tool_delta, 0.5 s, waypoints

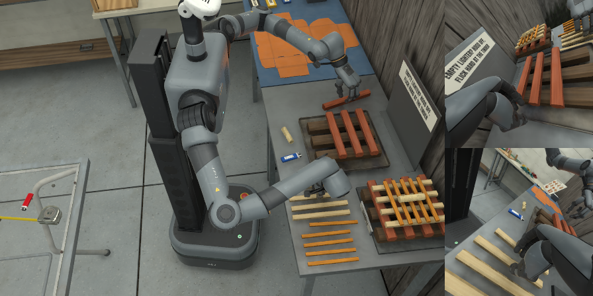R 232 1235 784, 0 100 0, -8 0 100, 22, tips 17 27 124, 25 66 124, 6 66 125, -13 40 67. L 385 1147 1163, 0 100 0, -68 0 73, 16, tips 17 -31 124, 25 -64 124, 6 -63 124, -13 -40 67. Base. Camera 2100, -7 77 63, 100 9 0

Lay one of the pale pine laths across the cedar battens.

R500500500500500500501t500500500i500500501m500500500r500500499 L399540579501499547520t500510500i501490500m500490500r500500500 B500500500
